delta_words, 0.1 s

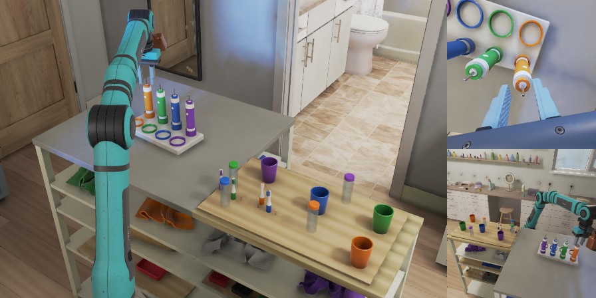R -294 797 1696, 0 100 0, -99 0 16, 33. Base. Camera 1856, -1 55 84, 100 1 0

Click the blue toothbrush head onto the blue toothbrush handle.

R right 22 up 35 near 29 ccw 2 B500500500
